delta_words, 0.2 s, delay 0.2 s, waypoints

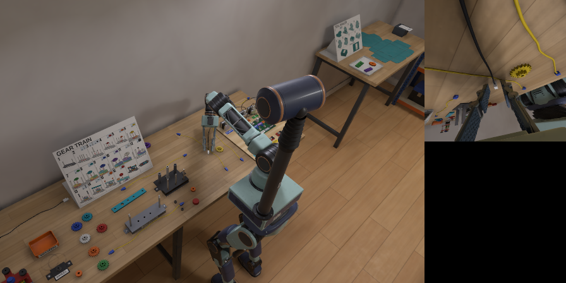R 105 1356 1301, 1 68 -73, 100 1 3, 32. Base. Camera 1384, 7 71 70, 100 -9 0

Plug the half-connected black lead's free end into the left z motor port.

R right 1 down 5 near 3 tipaway 0 B500500500
